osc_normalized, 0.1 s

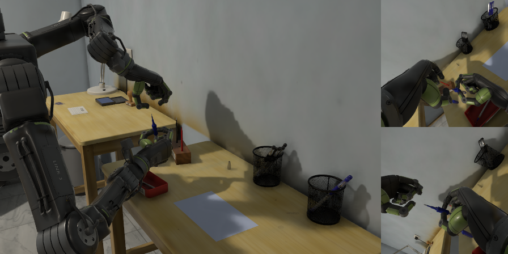R 414 -46 160, 31 91 28, 94 -33 1, 2, tips 17 33 107, 21 55 109, 6 45 63, -10 43 56, -22 42 51. L 410 -53 231, 15 5 -99, -98 17 -14, 14, tips 17 -26 106, 17 -67 108, 6 -44 73, -10 -42 63, -22 -40 58. Base. Camera -32 -1092 564, 45 83 -33, 88 -48 -2

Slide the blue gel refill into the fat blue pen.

[0.000, 0.000, 0.000, 0.000, 0.000, 0.000, 1.00, 0.000, 0.000, 0.000, 0.000, 0.000, 0.000, 0.000, 0.000, 0.000, 0.000, 0.000, 0.000, 0.000, 0.000, 0.000, 0.000, 0.000, 0.000, 0.000, 0.000, 0.000, 0.73, 0.000, 0.000, 0.000, 0.000, 0.000, 0.000, 0.000, 0.000, 0.000, 0.000, 0.000, 0.000, 0.004, 0.005, 0.007, 0.000, 0.000, 0.000]
